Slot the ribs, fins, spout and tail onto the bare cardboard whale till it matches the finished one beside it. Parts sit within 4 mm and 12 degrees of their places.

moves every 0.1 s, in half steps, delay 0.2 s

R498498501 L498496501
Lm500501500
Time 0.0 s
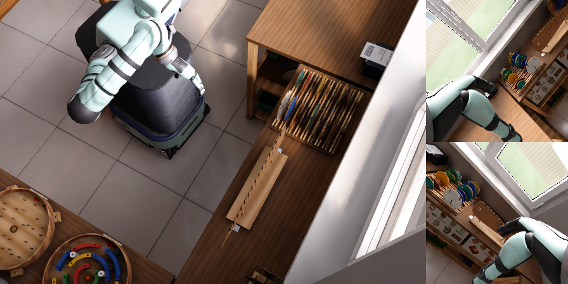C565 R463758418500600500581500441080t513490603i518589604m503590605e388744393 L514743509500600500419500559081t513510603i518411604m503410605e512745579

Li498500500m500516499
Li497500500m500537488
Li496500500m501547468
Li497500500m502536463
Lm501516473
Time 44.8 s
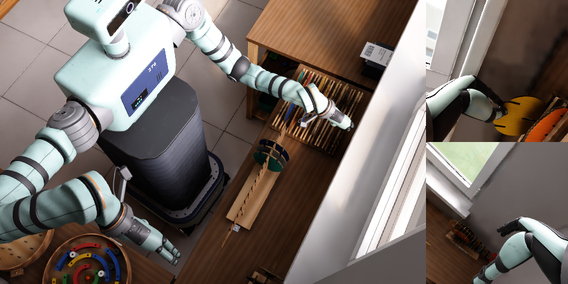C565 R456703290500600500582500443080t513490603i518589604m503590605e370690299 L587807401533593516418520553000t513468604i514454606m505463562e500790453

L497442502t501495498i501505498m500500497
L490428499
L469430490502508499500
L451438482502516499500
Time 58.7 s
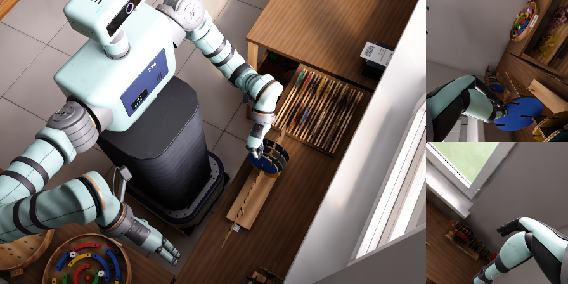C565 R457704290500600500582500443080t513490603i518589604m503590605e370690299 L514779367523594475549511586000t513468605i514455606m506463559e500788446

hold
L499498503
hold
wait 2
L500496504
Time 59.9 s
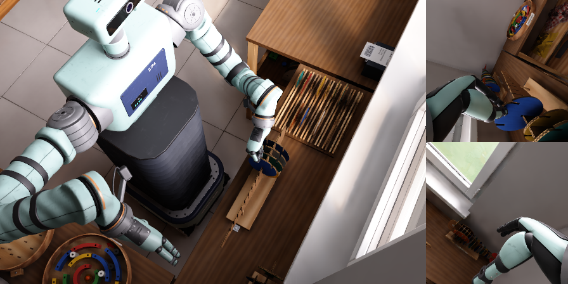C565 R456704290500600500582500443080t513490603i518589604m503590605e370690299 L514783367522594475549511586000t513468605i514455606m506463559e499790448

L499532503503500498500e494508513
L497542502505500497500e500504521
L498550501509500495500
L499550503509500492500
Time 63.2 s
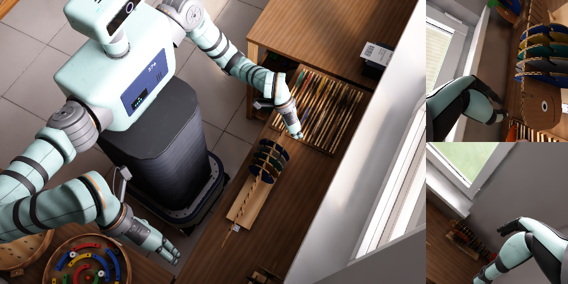C565 R456703290500600500582500443080t513490603i518589604m503590605e370690299 L547795394528595513456501590005t513473605i513448606m506463562e495793462

L541512534500462500500
L540512533500462500500
L541510534502462499500
L540510533502464499500
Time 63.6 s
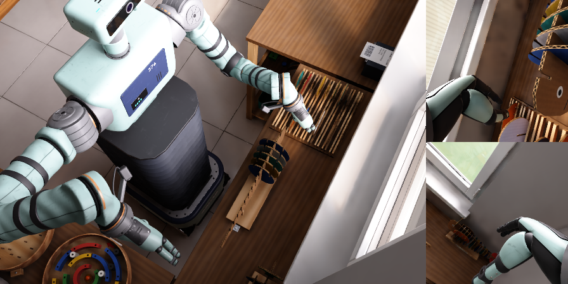C565 R456704290500600500582500443080t513490603i518589604m503590605e370690299 L556798401522595521432500573005t513473605i513448606m506463562e495793460

L540512533499464498500
L537514532499466498500
L534518531500478500500
L532520528
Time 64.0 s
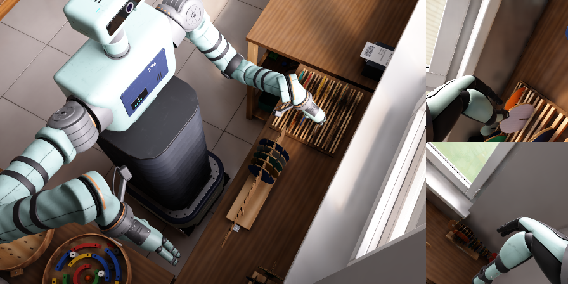C565 R456704290500600500582500443080t513490603i518589604m503590605e370690299 L565802408516595526415500552005t513473605i513448606m506463562e495793458

L519512517
L504502507
hold
hold
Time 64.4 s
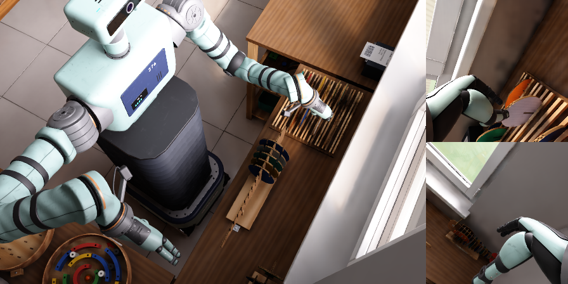C565 R457703290500600500582500443080t513490603i518589604m503590605e370690299 L569805412515595527413500549005t513473605i513448606m506463562e497792461

hold
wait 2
L498498501
hold
hold
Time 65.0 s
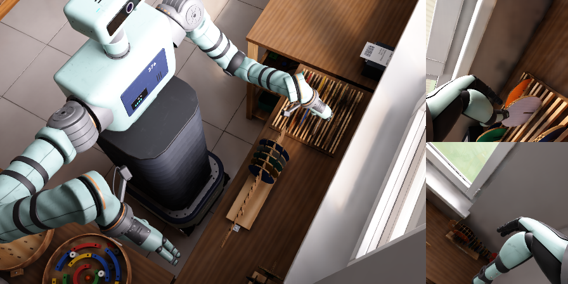C565 R457704290500600500582500443080t513490603i518589604m503590605e370690299 L569805412515595527413500549005t513473605i513448606m506463562e496792461

hold
L498508501t500494500i501507500
L497518499502498499500
L499516503t500494500i501508499
L502510503t500494500i501506499
Lt500498499
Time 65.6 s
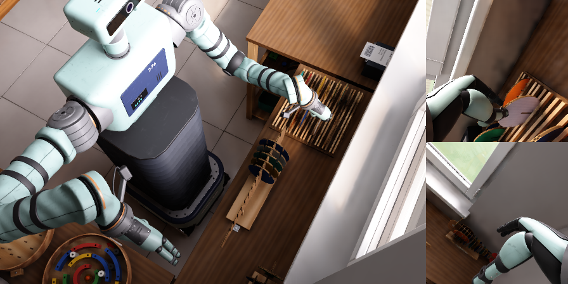C565 R456704290500600500582500443080t513490603i518589604m503590605e370690299 L569808412515595528413500548000t513469605i514453606m506463562e496793461

L499498503t501496498i501505498m500500499
L499484503m500500498
L498466501m500500497
L497444499i500503499
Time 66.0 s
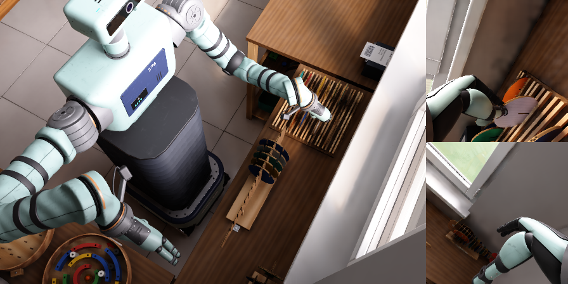C565 R456704290500600500582500443080t513490603i518589604m503590605e370690299 L569808412515595528412500548000t513468605i514455606m506463562e496793461

L494430497500502500500
L477426483500506500500
L462432471500512500500
L457446465499522498500e499496470
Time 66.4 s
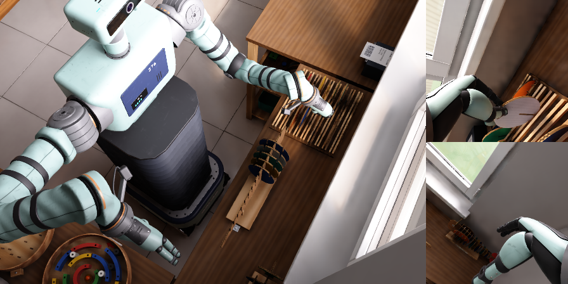C565 R457703290500600500582500443080t513490603i518589604m503590605e370690299 L568796411515595527413500550000t513468604i514455606m506463559e497791454

L457458465499532498500e510496497
L457464469497536499500e516492507
L457466469498536501500e511494498
L457464469498534501500
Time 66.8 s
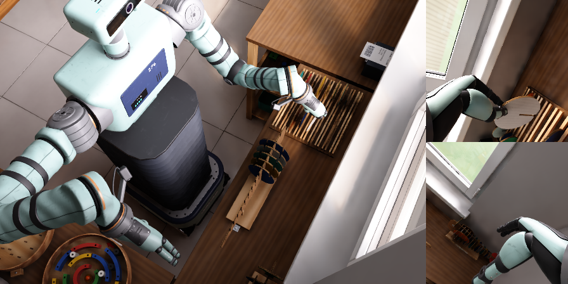C565 R456704290500600500582500443080t513490603i518589604m503590605e370690299 L559785403522595523424501565000t513468604i514455606m506463559e498791452

L458464467497536499500
L458464467497536499500e508492486
L459466468497536499500e522484499
L459464468497536499500e524484498
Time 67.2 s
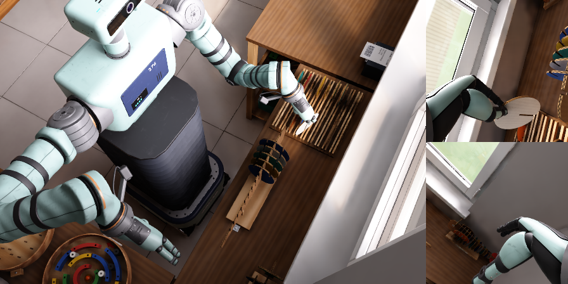C565 R456704290500600500582500443080t513490603i518589604m503590605e370690299 L550778395527595515445503583000t513468604i514455606m506463559e499789448

L457466469498534501500
L457468469498534501500
L459472468497536499500
L459480468497536499500
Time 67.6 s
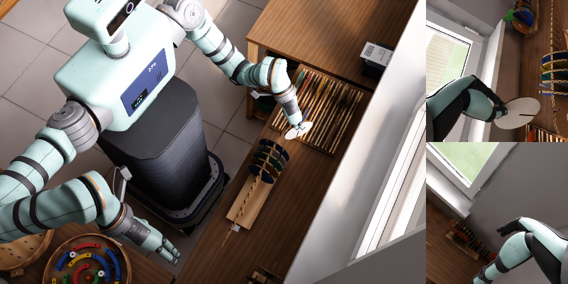C565 R457704290500600500582500443080t513490603i518589604m503590605e370690299 L541771387531595506468504595000t513468604i514455606m506463559e503786446

L459486468497536499500
L459492468497536499500e509492495
L459496468498536501500e514490504
L460498470498536501500e508492498
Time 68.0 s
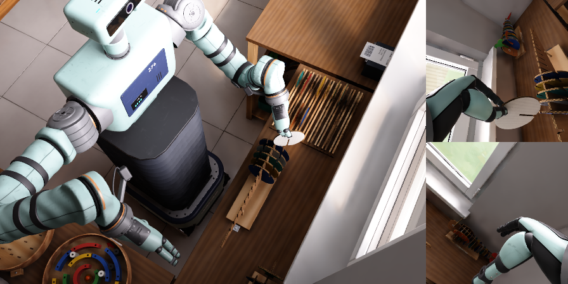C565 R456704290500600500582500443080t513490603i518589604m503590605e370690299 L532767379532595496496506600000t513468604i514455606m506463559e505784444

L460500470497536499500
L459500468497536499500
L459500468497534499500e505494488
L460500470497532499500e510490494
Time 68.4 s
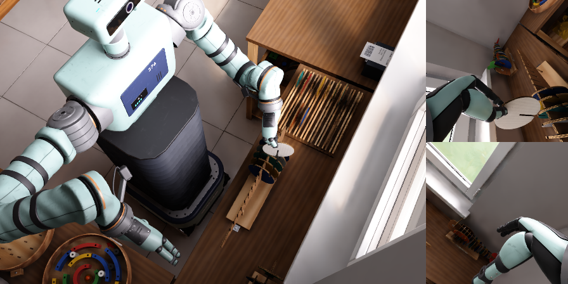C565 R456704290500600500582500443080t513490603i518589604m503590605e370690299 L523768371530594486523507597000t513468604i514455606m506463559e505783442

L463504473498530501500
L467510475498520501500
L471516478e488508491
L481512488e495504499
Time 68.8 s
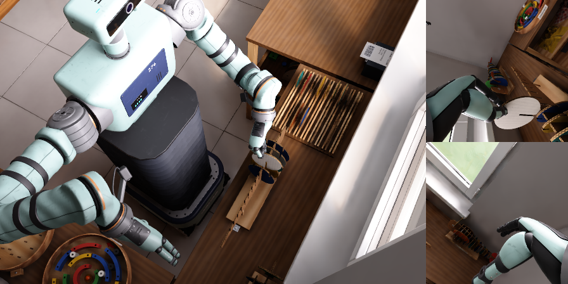C565 R456704290500600500582500443080t513490603i518589604m503590605e370690299 L515769363527594479545507589000t513468604i514455606m506463559e506782439

hold
hold
hold
L499496503
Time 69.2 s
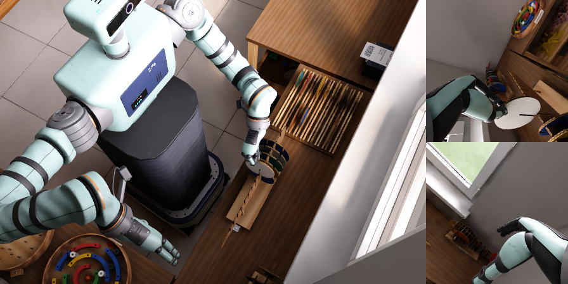C565 R456704290500600500582500443080t513490603i518589604m503590605e370690299 L512771360526594478546508589000t513468604i514455606m506463559e505783439

hold
L499500505500504500500
L498506508498508501500
L497528506
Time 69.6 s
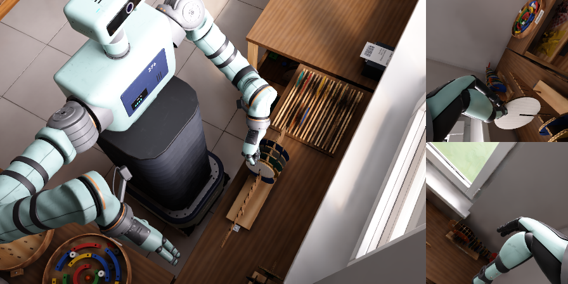C565 R456704290500600500582500443080t513490603i518589604m503590605e370690299 L511771361526594478547508588000t513468604i514455606m506463559e505783440

L498548504e489518529
L499550503
L500544504
L500524504
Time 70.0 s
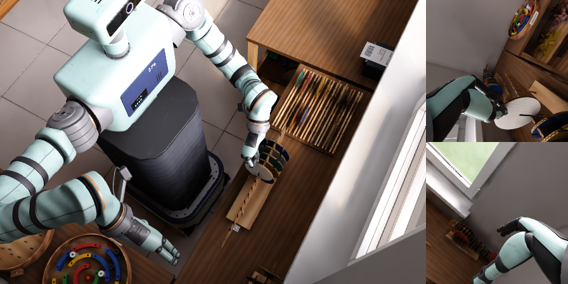C565 R456704290500600500582500443080t513490603i518589604m503590605e370690299 L511780361525594477549509587000t513468604i514455606m506463559e502787445

L499506503
hold
hold
hold
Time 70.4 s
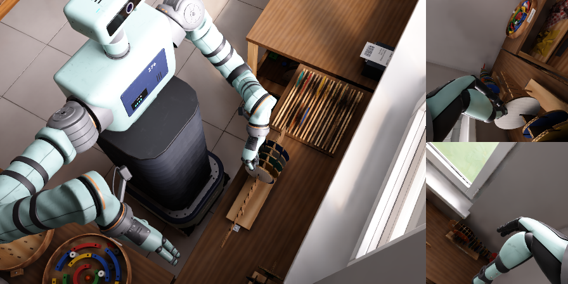C565 R456704290500600500582500443080t513490603i518589604m503590605e370690299 L511784361525594477549509587000t513468604i514455606m506463559e500788446

hold
hold
L500496504
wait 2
L499496503
hold
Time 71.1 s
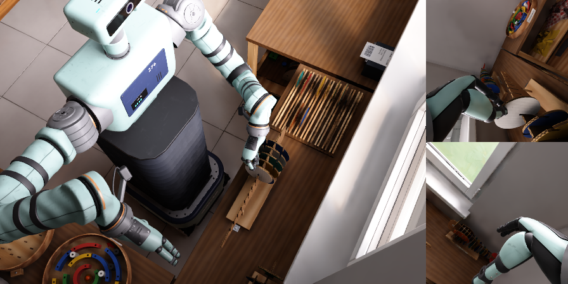C565 R456704290500600500582500443080t513490603i518589604m503590605e370690299 L511784361525594477549509587000t513468604i514455606m506463559e500788446

L499500503
L499504503502498499500
L498512501
L498524501502498499500
L498536501503500498500
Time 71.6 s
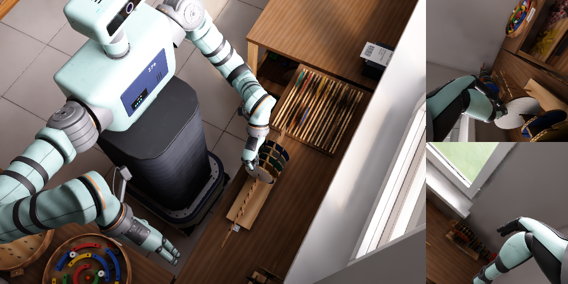C565 R456704290500600500582500443080t513490603i518589604m503590605e370690299 L511786361526594478548508587000t513468604i514455606m506463559e500789446

L499544503505500497500
L499546503505500497500e497504515
L499544503507500496500e503502517
L499532503505500497500e501502509
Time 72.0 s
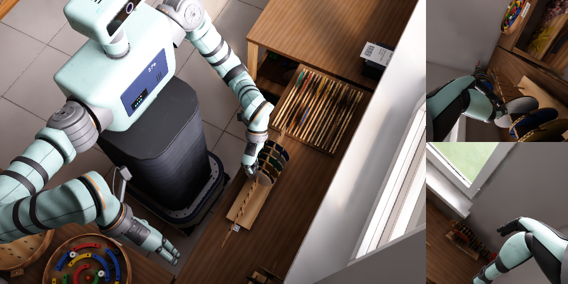C565 R456704290500600500582500443080t513490603i518589604m503590605e370690299 L511795361527594481548504588000t513468604i514455606m506463559e497791449

L499514503
hold
hold
hold
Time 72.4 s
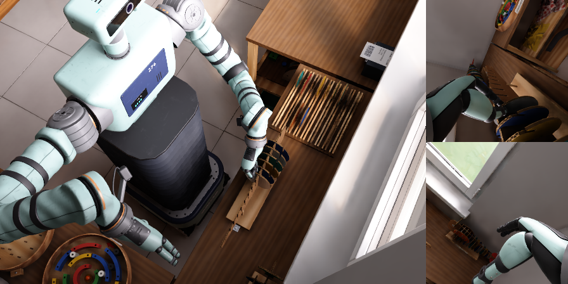C565 R456704290500600500582500443080t513490603i518589604m503590605e370690299 L511800361529594483548501588000t512468604i514455606m506463559e497791450

L499498503t500498499i500502499
Lt501500500i500501500
L498498501t500501500i500499500
L498492501t500502500i500498500
L499480503t500503500i500497500
L502466503t500503500
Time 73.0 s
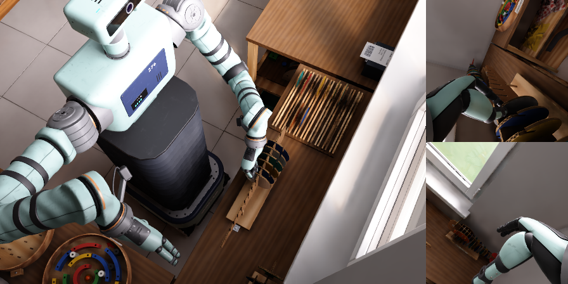C565 R456704290500600500582500443080t513490603i518589604m503590605e370690299 L511799361529594483548501588000t512469604i514453606m506463559e497791450

L505448509t500503500i499495500m500500501
L514438517500498500500m500500502
L534458536500490500500t501501500e525484516
L554482554500482500500m500500502e512498537
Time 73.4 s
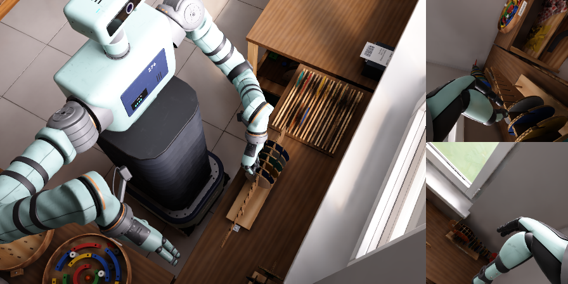C565 R456704290500600500582500443080t513490603i518589604m503590605e370690299 L513790363529594484547501588004t512472604i513449606m506463560e503787449

L560498560500474500500e503506545
L559506558500468500500e495508544
L558508557500464500500e492508542
L557508555500462500500e491506537
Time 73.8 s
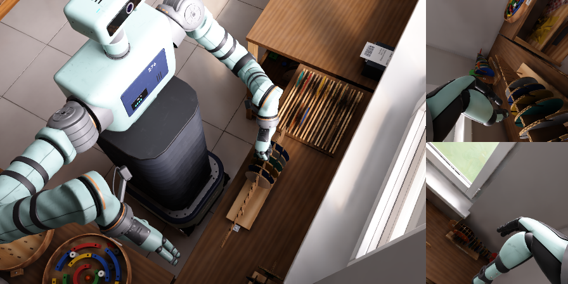C565 R457703290500600500582500443080t513490603i518589604m503590605e370690299 L525789375531594489530501595005t513473604i513448606m506463562e504788458

L557508555500464500500e492506535
L557510555500464500500e490506531
L557510555500464500500e491504528
L557510555502464499500e492502526
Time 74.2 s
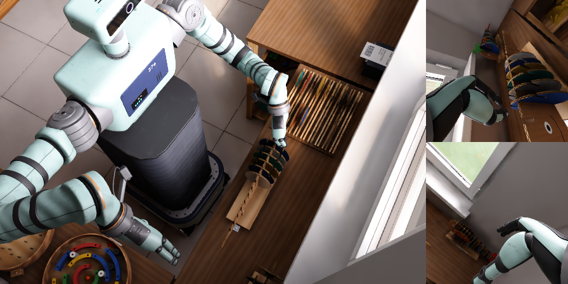C565 R456704290500600500582500443080t513490603i518589604m503590605e370690299 L538791387532595498503502600005t513473604i513448606m506463562e502789466

L557512555502464499500e491502521
L557512555500464500500e492504518
L557510555500464500500e494502517
L557510555502464499500e496500514
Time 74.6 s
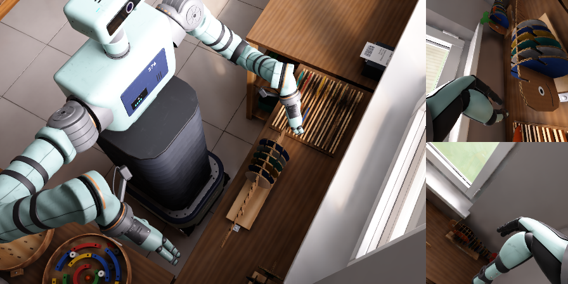C565 R456704290500600500582500443080t513490603i518589604m503590605e370690299 L550794399531595506476501597005t513473604i513448606m506463562e500790471

L557510555502464499500e497500511
L557510555500464500500
L557510555500464500500
L557510555500464500500
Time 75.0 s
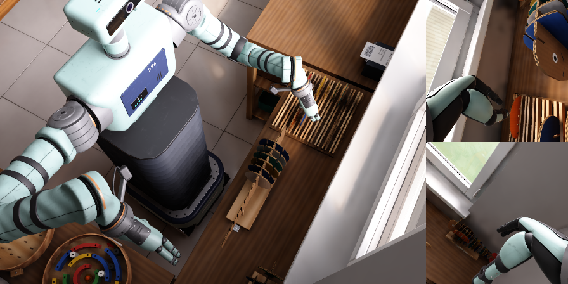C565 R457704290500600500582500443080t513490603i518589604m503590605e370690299 L563797411527595515450501587005t513473604i513448606m506463562e500789474

L557510555500464500500
L558510557502464499500
L559510554502464499500
L559510554499464498500
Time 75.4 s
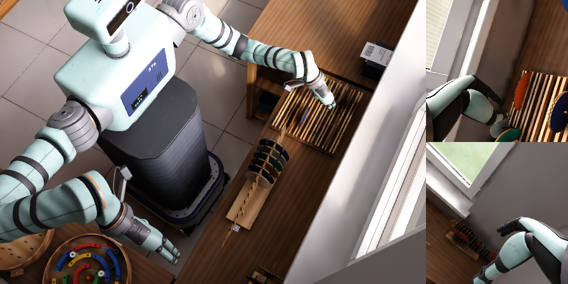C565 R457703290500600500582500443080t513490603i518589604m503590605e370690299 L576800424522595522429500570005t513473604i513448606m506463562e501788475

L556512553499468498500
L552512551502474499500
L546514543502484499500
L535516533
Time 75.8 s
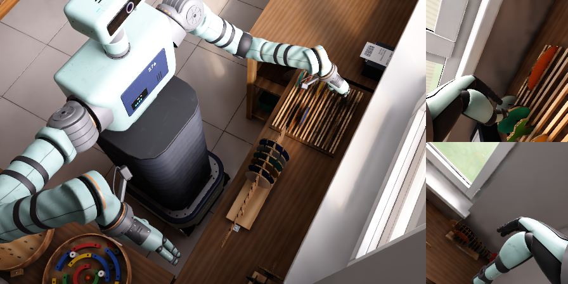C565 R457703290500600500582500443080t513490603i518589604m503590605e370690299 L588803436516595526414500551005t513473604i513448606m506463562e505786475

L517510518
hold
hold
hold
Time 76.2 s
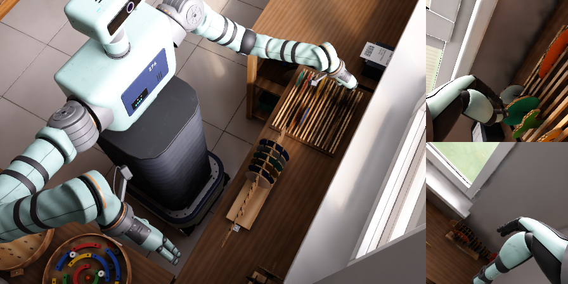C565 R457703290500600500582500443080t513490603i518589604m503590605e370690299 L593806440515595527413500549005t513473604i513448606m506463562e506784477

L498498501
L498500501t500498500i501505499
L497508499t500495500i501507500
L497518495
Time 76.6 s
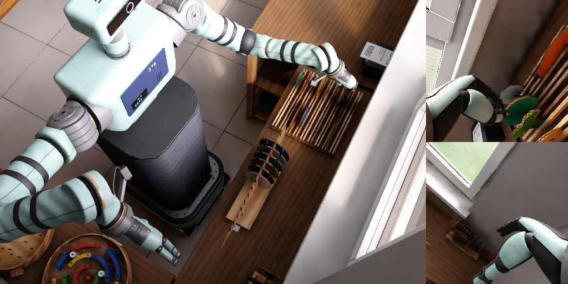C565 R457703290500600500582500443080t513490603i518589604m503590605e370690299 L593806440516595527413500549004t513472604i513449606m506463562e506784477

L498518497t500496500i501506500
L499514503t500496500i501505499
Lt500499500
L499498503t500497498i500504498m500500499
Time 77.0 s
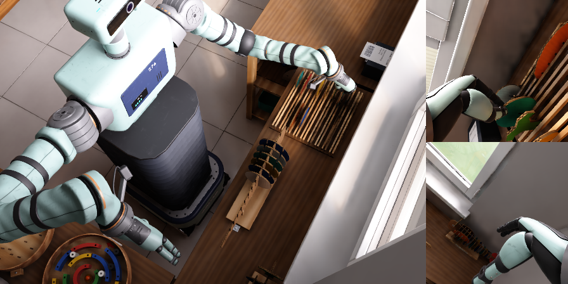C565 R457703290500600500582500443080t513490603i518589604m503590605e370690299 L593810439516595527413500549000t513469605i514455606m506463562e505785477

L501482502m500500498
L500464500i500503499m500500497
L496442498
L490424494
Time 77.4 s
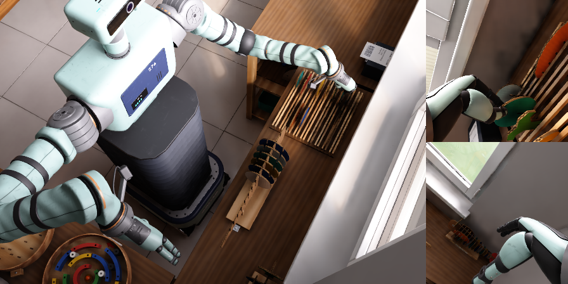C565 R457703290500600500582500443080t513490603i518589604m503590605e370690299 L593807440516595527413500549000t513469604i514455605m506463560e506784476

L476414482
L461412465501504502500
L447430452498518501500
L438452444497530499500
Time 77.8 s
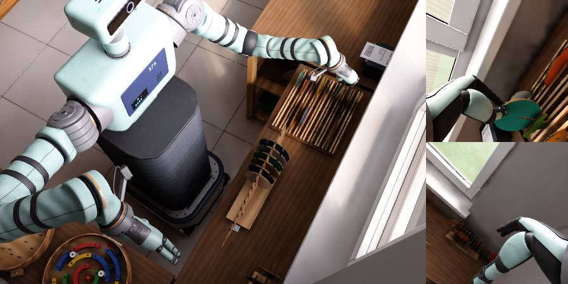C565 R457703290500600500582500443080t513490603i518589604m503590605e370690299 L588790435516595527413500550000t512469604i514455606m506463559e509783472

L434468441497536499500
L433474439498538501500
L434476441498538501500
L434478441497538499500
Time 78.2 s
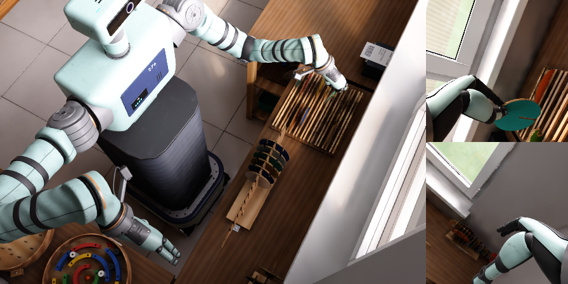C565 R456703290500600500582500443080t513490603i518589604m503590605e370690299 L575782422523595521429502570000t512469604i514455606m506463559e507785468

L433478439497538499500
L433478439498538501500
L433478439498540501500e500502472
L436476440497540499500t501497500m500500499e501500469
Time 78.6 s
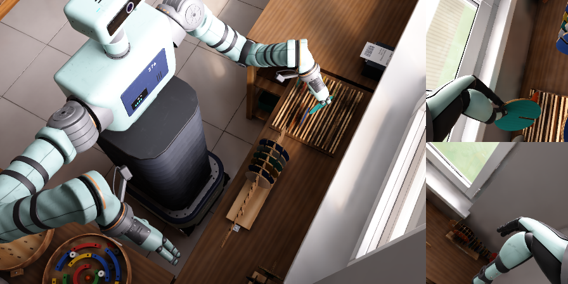C565 R457703290500600500582500443080t513490603i518589604m503590605e370690299 L561777408528595512451503587000t512469604i514455606m506463559e507786465

L436476440496538500500e505496472
L433476439496538500500e506494471
L434478441498538501500e507492468
L434478441498540501500e508490465
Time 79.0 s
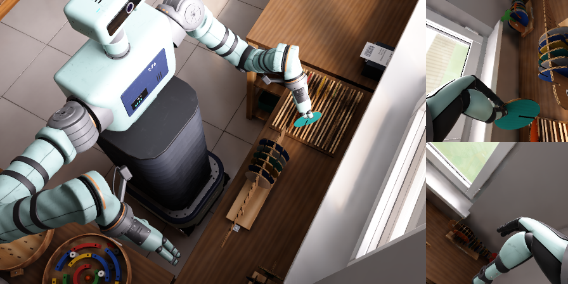C565 R457704290500600500582500443080t513490603i518589604m503590605e370690299 L547772394532595502478505597000t513469604i514455606m506463558e507785459

L434482441497540499500e502492464
L434488441496538500500e499496462
L436494440496538500500e493498460
L437498442497538499500e488500459
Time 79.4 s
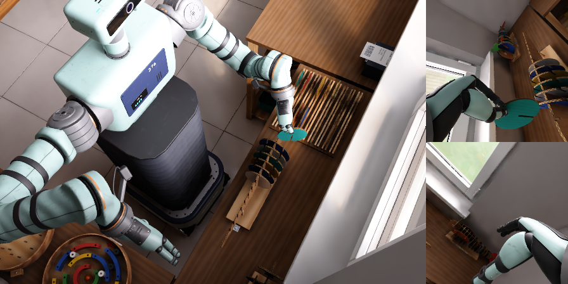C565 R456704290500600500582500443080t513490603i518589604m503590605e370690299 L533769381531595491507507600000t513469604i514455606m506463558e508784451

L435500443497538499500e484500456
L436502445497536499500e486498460
L438502444497534499500e502490471
L441504446498528501500e502488476
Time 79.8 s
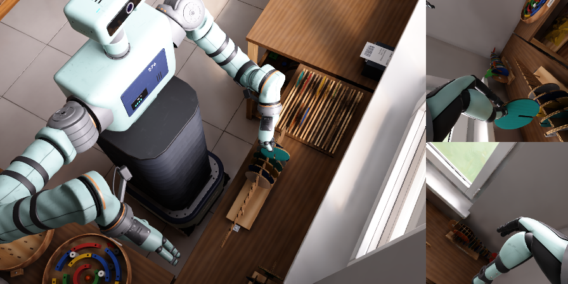C565 R456704290500600500582500443080t513490603i518589604m503590605e370690299 L519769367529594482535508594000t513469604i514455606m506463558e506783442

L453512458498516501500e497494483
L464518470e497500495
L480512486e497502499
L495502499e498502501
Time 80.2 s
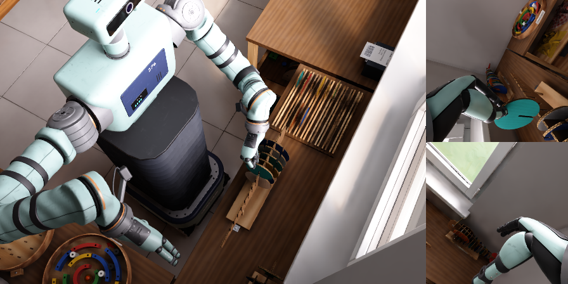C565 R456704290500600500582500443080t513490603i518589604m503590605e370690299 L509773356526594478547508588000t513469604i514455606m506463558e506782438

hold
hold
L500502504497502502500
L501510506493502504500
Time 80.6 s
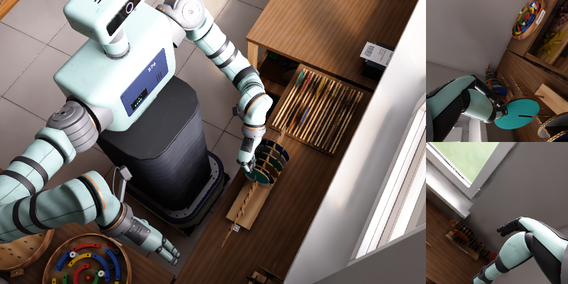C565 R456704290500600500582500443080t513490603i518589604m503590605e370690299 L508773356526594477547509588000t513469604i514455606m506463558e506782438

L501528506
L500544504t502496499e485520522
L499548503e495512528
L499542503e495510524
